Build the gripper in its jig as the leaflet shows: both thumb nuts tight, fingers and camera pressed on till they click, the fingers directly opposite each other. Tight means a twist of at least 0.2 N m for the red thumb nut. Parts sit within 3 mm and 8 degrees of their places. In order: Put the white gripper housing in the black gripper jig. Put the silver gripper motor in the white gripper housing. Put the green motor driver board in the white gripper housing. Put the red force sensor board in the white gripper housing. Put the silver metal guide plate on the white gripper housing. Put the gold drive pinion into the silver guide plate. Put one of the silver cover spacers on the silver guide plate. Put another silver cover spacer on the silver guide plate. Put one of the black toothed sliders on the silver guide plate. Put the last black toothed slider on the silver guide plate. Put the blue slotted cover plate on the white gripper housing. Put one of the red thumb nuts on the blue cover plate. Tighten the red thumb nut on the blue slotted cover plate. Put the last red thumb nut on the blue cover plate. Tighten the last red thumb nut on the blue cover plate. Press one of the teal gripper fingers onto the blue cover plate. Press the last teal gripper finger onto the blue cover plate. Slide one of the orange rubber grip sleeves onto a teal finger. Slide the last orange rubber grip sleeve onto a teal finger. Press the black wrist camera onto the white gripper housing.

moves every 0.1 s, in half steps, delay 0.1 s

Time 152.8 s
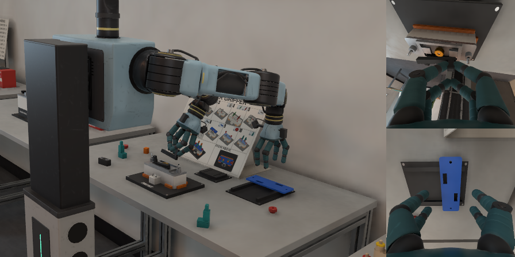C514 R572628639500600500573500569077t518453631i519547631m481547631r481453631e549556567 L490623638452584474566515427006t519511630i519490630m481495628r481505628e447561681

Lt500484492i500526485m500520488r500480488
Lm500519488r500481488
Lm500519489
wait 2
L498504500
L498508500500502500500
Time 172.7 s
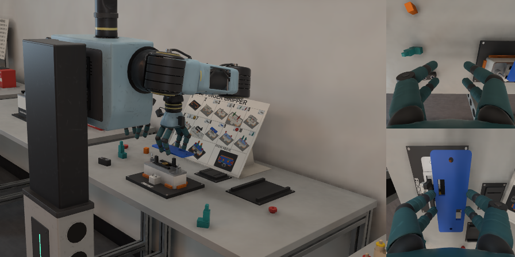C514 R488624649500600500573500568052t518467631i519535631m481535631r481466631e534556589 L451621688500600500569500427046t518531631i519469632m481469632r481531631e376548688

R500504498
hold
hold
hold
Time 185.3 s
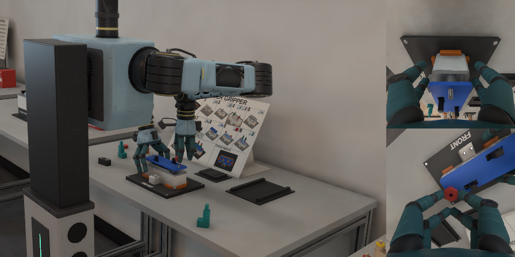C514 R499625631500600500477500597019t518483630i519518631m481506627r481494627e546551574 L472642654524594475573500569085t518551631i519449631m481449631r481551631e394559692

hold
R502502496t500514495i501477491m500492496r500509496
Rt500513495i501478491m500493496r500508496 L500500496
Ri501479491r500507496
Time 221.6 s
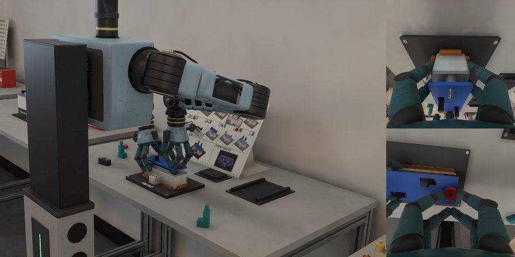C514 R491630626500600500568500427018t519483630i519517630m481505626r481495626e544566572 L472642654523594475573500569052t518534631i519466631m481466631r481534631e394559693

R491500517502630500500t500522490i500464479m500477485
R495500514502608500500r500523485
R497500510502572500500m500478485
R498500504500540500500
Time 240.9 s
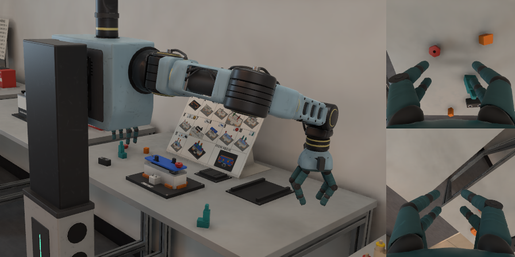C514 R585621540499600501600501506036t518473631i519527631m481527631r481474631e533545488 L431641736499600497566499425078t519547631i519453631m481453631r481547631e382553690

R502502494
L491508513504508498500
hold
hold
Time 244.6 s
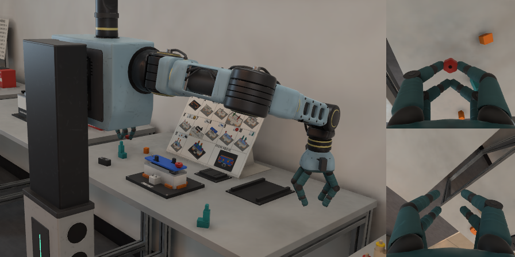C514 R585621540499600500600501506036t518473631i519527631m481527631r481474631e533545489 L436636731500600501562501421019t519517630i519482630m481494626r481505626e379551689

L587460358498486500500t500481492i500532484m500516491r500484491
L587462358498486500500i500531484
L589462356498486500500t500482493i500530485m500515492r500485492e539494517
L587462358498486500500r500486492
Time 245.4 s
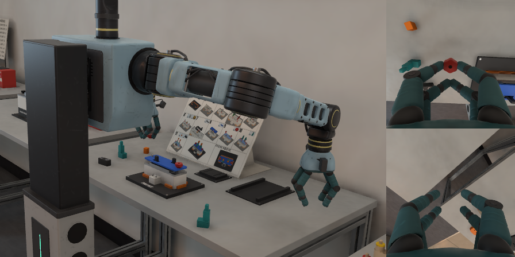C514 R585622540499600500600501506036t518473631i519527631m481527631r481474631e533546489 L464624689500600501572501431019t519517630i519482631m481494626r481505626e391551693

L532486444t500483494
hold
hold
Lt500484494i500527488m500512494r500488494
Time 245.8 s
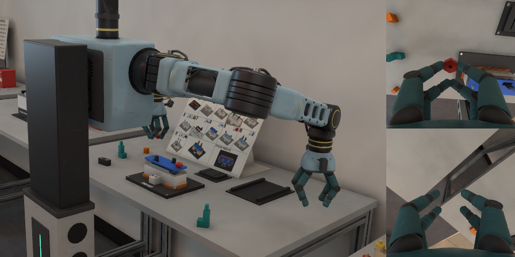C514 R585622540499600500600501506036t518473631i519527631m481527631r481474631e533546488 L470621680500600500574500433019t519517630i519482631m481494627r481505626e396551694

L498502498i500526488m500511494r500489494
Lt500485494i500525489m500510495r500490495
Li500524489m500509495r500491495
Lt500486495i500524490 B499506497
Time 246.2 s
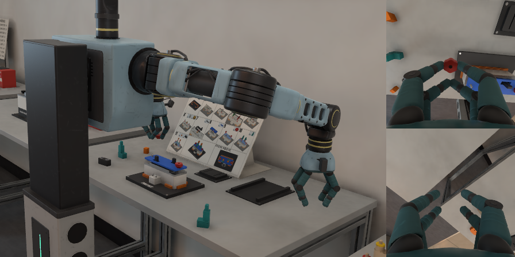C514 R585622540499600500600501506036t518473631i519527631m481527631r481474631e533546488 L470621680500600500574500433019t519518630i519482631m481494627r481505627e396551694

Lm500509496 B498516492
Li500523490 B496528485
B495538479
Lm500509496r500492496 B494548474
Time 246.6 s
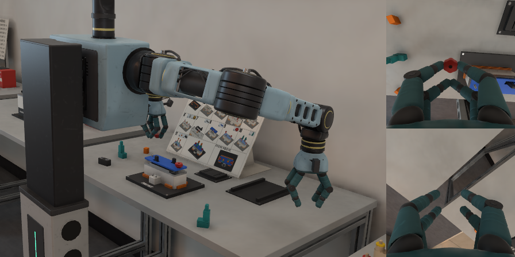C514 R577622541499600500600501502036t518473631i519527631m481527631r481474631e522546491 L466621684500600500571500430020t519518630i519482631m481494627r481505627e393551702

B493556470
B492563467
B492567464
Lt500487495i500522490m500508496r500493496 B492569463
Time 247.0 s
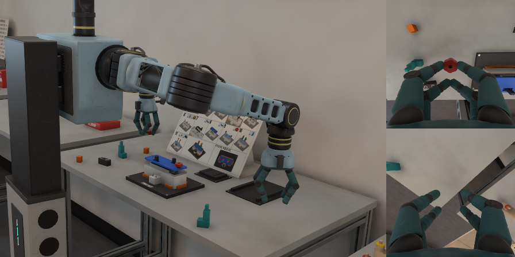C514 R554622544499600500600501493036t518473631i519527631m481527631r481474631e495546500 L458621698500600500565500424020t519518630i519482631m481494627r481505627e386551722

B492569463
Lm500507496 B493567464
B493563466
Li500523490m500508496r500492496 B493557469
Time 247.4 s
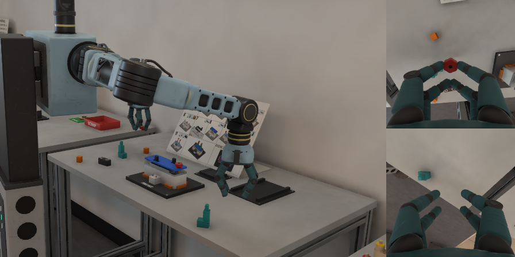C514 R530621551499600500598501482036t518473631i519527631m481527631r481474631e467546513 L450621714500600500556500417020t519518630i519482631m481494627r481505627e382551745

B494549474
B495539479
B496528485
B498516491
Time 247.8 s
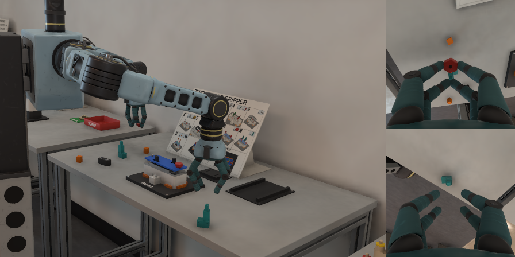C514 R515621557500600500597500476036t518473631i519527631m481527631r481474631e450546522 L446621724500600500551499414020t519518630i519482631m481494627r481505627e380551759

hold
hold
hold
hold
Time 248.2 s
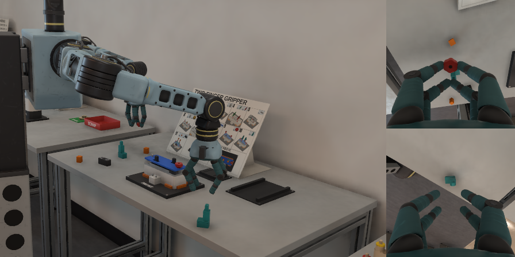C514 R515622556499600500597501475036t518473631i519527631m481527631r481474631e449546523 L446621724500600500551500414020t519518630i519482631m481494627r481505627e380551760

hold
hold
hold
hold
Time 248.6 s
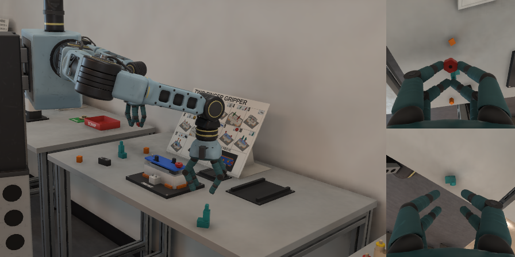C514 R514621557499600500597501475036t518473631i519527631m481527631r481474631e449546523 L446621724500600500551500414020t519518630i519482631m481494627r481505627e380551760

hold
hold
hold
R500502522498512500500t500496500i500504500m500504500r500496500 L511502481500498500500
R507504547496524502500t500484500i500516500m500516500r500484500 L527502458500496500500
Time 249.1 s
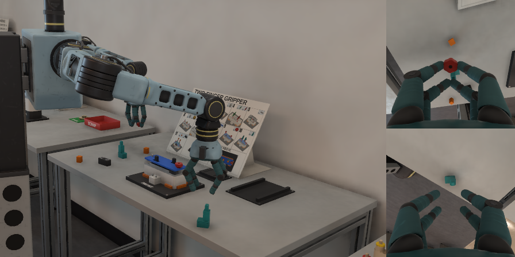C514 R514622557499600500597501475036t518473631i519527631m481527631r481474631e449546523 L446621724500600500551500414020t519518630i519482631m481494627r481505627e380551760

R514510585494546504500t500476500i500524500m500524500r500476500 L548502419500492500500
R521514616492562503500 L565502389500488500500
R524516640490576505500 L570502363500486498500
R525514654489582507500 L568502349500486498500
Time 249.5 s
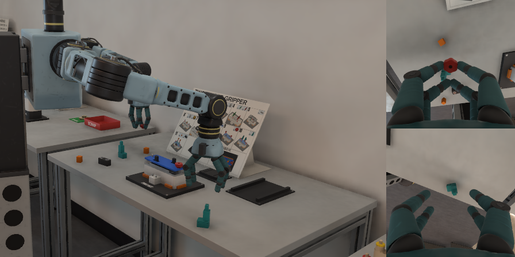C514 R516623569497600497588501453080t518451631i519548631m481548632r481453632e460548529 L454621712500600500554500416020t519518630i519482631m481494627r481505627e396553756

R520514660489588509500 L556500338500486498500e630512420
R514516661489594511500 L545500331498484498500
R502516655491598511500e586518607 L531500328498484498500
R489516648493600514500 L521500327498486498500
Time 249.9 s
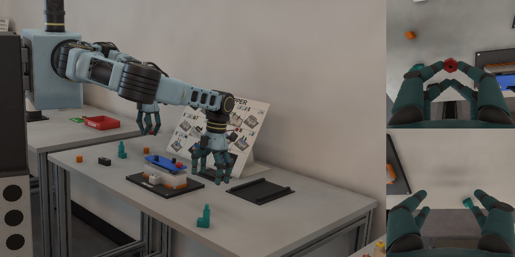C514 R519625590491599494562501422085t518449631i519551631m481551631r481450631e472551541 L463621691499600501560501420020t519518630i519482631m481494627r481505627e412555746

R472516634495602514500 L509500328498486498500
R455518621497602516500 L500504336500488498500
R436518604499604516500 L494516369500490498500
R421518588501604516500 L493530411
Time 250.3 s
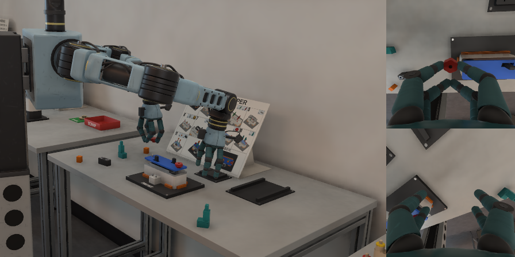C514 R515628614479598499506500400085t518449631i519551631m481551631r481449631e482555556 L467621662499600501567501425020t519518630i519482631m481494627r481505627e429558725

R410518577505604514500 L493530453498496498500
R403520569507602515500
R403534561509596515500
R412548550509584513500e484516477
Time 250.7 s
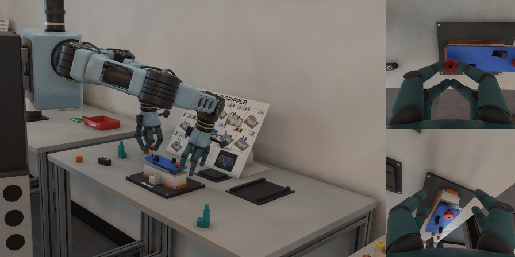C514 R502631627475596513453500412085t518449631i519551631m481551631r481449631e480557554 L466625653500600501568501427020t519518630i519482631m481494627r481505627e431560720

R437562533507558509500e491516489
R465564517 L498502500i500524489
R483548507504514502500
hold
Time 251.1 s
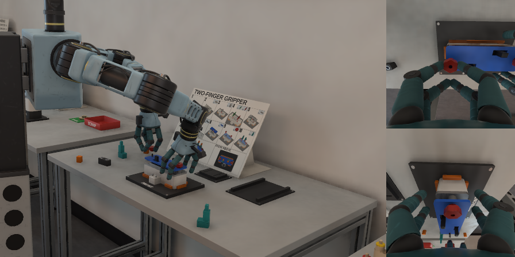C514 R492640632477594524428500431085t518449631i519551631m481551631r481449631e479560553 L466625653500600500568500427020t519518630i519482631m481494627r481505627e431561720

R496512500
hold
hold
hold
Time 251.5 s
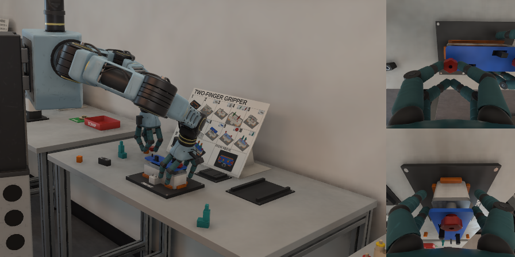C514 R492642632477594525427500432085t518449631i519551631m481551631r481449631e479560553 L466625653500600500568500427020t519518630i519482631m481494627r481505627e431561720

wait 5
R498502502 L498502502
L500506502498500502500
L500510502
L500514500
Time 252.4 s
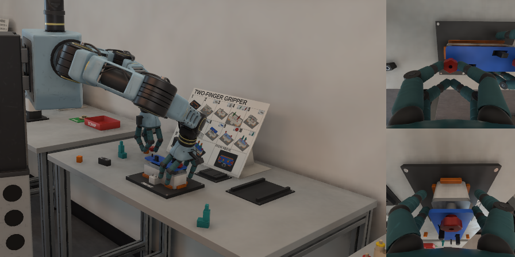C514 R492642632477594525427500432085t518449631i519551631m481551631r481449631e479560553 L466626653500600500568500427020t519518630i519482631m481494627r481505627e431561720

L498514500
L498514500
L498514502
L498514502
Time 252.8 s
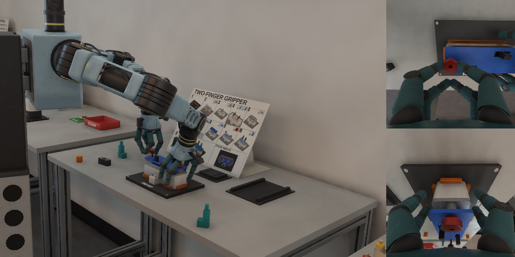C514 R492642632477594525427500432085t518449631i519551631m481551631r481449631e479560553 L466628653499600499568500427020t519518630i519482631m481494627r481505627e431562720

L496514502
L496514502
hold
L498508502
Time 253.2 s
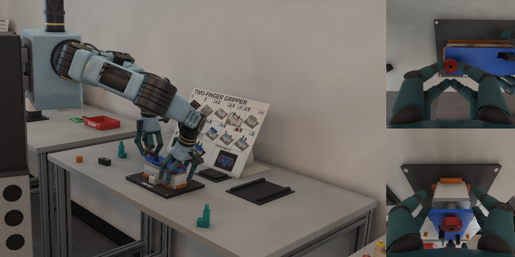C514 R492642632477594525427500432085t518449631i519551631m481551631r481449631e479560553 L466630653499600499568500427020t519518630i519482631m481494627r481505627e431563720

Lt500486495i500524489m500509495r500491495
Li500525489m500510495r500490495
L498502502t500485495
Li500525488
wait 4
Rt500507500i500494500m500495500r500506500 L496500506500528500500
R498500500500502500500t500513500i500488500m500489500r500512500 L493498510500558498500t500486495i500524489m500509495r500491495
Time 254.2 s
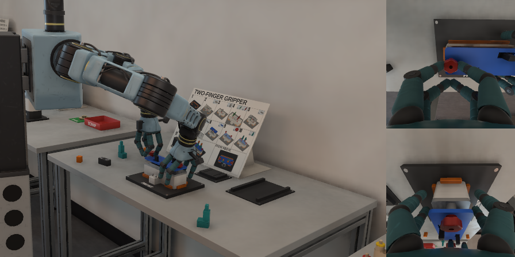C514 R492642632477594525427500432085t518449631i519551631m481551631r481449631e479561553 L466630653499600499568500427019t519518631i519482630m481494627r481505627e431563720

Rt500513500i500488500m500489500 L491498515500598498500
Rt500512500i500488500m500489500r500511500 L490498521500628498500
Rt500505500i500489500m500489500r500511500 L494500526500648500500
Rt500505500i500495500m500491500r500505500 L498500526500658500500
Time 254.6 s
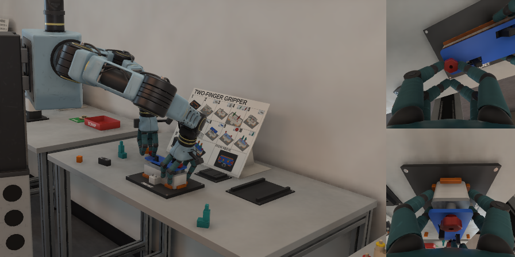C514 R492642632477594525427500432057t518464631i519538631m481539631r481462631e479560553 L465630655500600500524500403020t519518631i519483630m481494627r481505626e431561722

Rt501500500i500500499m500495500r500505500 L504500526500662500500
Rt500506500i500491499m500491499r500509499 L508500525500662500500
Rt500519496i500470493m500472493r500529492 L514500523500662500500
Rt500531490i500455482m500455482r500544481 L517500519500662498500
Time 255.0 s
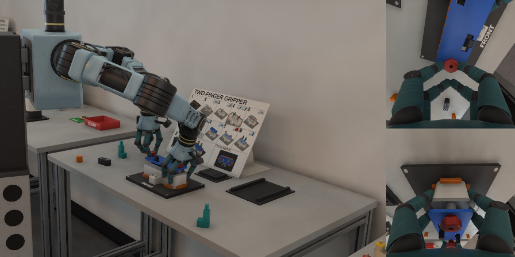C514 R492642632477594525427500432054t519466631i519536631m481536632r481466631e479560553 L466630659500600500442500419020t519518631i519483630m481494627r481505626e430557724

Rt500531489i500454480m500454480r500545480 L521500514500664498500
Rt500527491i500458483m500458483r500541483 L523500508500664498500
Rt500524493i500462486m500462486r500537486 L524500502500664500500i500523490m500509496
Rt500522494i500464488m500465488r500534488 L522500498500656500500
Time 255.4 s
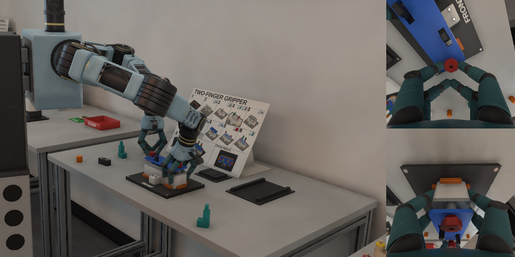C514 R492642632477594525427500432051t519467630i519535631m481535631r481467631e479560553 L470630661500600500400500503020t519518631i519483630m481494627r481505626e431554723

Rt500521495i500466490m500467490r500532490 L516500497500624500500
Rt500520495i500468490m500468490r500531490 L510500497500586500500
Rt500519496i500468491m500469491r500530491 L504500498500556500500i500522490m500508496r500492496
Ri500469491 L502500498500540500500
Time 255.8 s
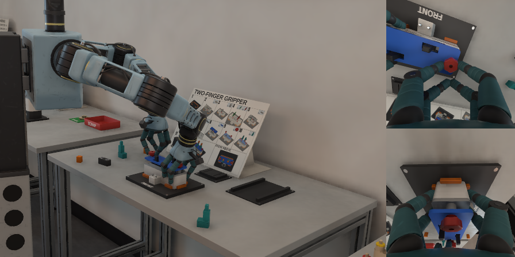C514 R492642632477594525427500432051t519467630i519535631m481535631r481467631e479560553 L472630660500600500418500557020t519518631i519482631m481494627r481505626e432554721

L502500498500534498500
L502500500500532498500
Rr500529491 L500500500
L500500502500514500500t500487495m500507496r500493496
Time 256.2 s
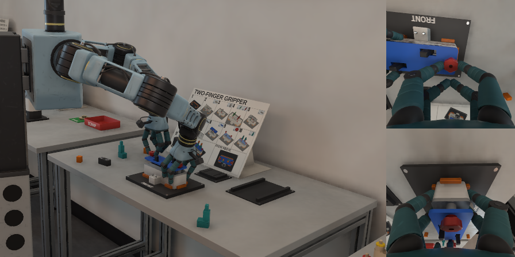C514 R492642632477594525427500432051t519467631i519535631m481535631r481467631e479560553 L473630659500600500429500570020t519518631i519482631m481494627r481505627e432553721

L498500502
hold
Lt499486495m500508496
hold
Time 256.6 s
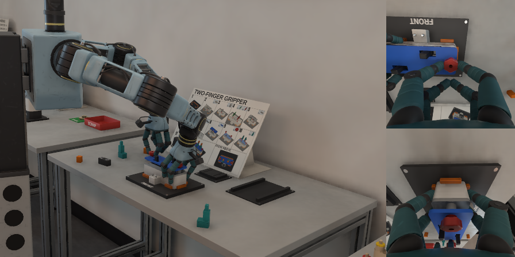C514 R492642632477594525427500432051t519467631i519535631m481535631r481467631e479560553 L473630659500600500431500572020t519518631i519482631m481494627r481505626e433553721

Li501523490m500509496r500491496
hold
hold
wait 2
L496500506500472500500t500493498i500512496m500504498r500496498
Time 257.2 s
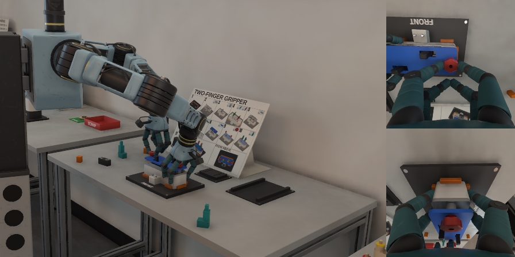C514 R492642632477594525427500432051t519467631i519535631m481535631r481467631e479560553 L473630659500600500431500572020t519518631i519482631m481494627r481505627e433553721

L491500509500442500500t501500500i500499500m500500499r500500499
L485500511500402500500t500502500i500498500m500498500r500502500
L479500510500372500500t500504500i500496500m500496500r500504500
L473500506500352500500t500507500i500494500m500489502r500512502
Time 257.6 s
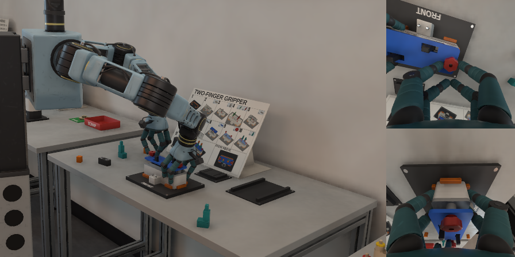C514 R492642632477594525427500432051t519467631i519535631m481535631r481467631e479560553 L472630661500600500408500539025t519521631i519480631m481491627r481507627e432554722

L472502502500342500500t500507500i500494500m500487503r500514503
L470502498500340500500t500503500i500497500m500488503r500513503
L472502494500338500500m500491502r500509502
L475502488500338500500r500506502
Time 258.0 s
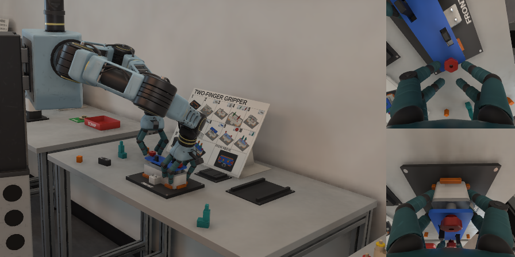C514 R492642632477594525427500432051t519467631i519535631m481535631r481467631e479560553 L468629661500600500406500467035t519526631i519475631m481480630r481520630e431555724

L479502482500338500500t500499500
L484500479500338498500m500498501
L488500477500338500500
L494502477500338500500r500501500
